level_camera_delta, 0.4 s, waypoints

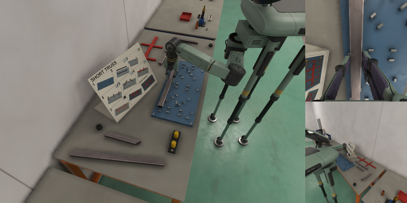R 115 844 935, 1 100 0, 95 -1 -31, 30. Base. Camera 919, 0 76 65, 100 0 0

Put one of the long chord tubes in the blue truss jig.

R499504500500500501490 B500500500
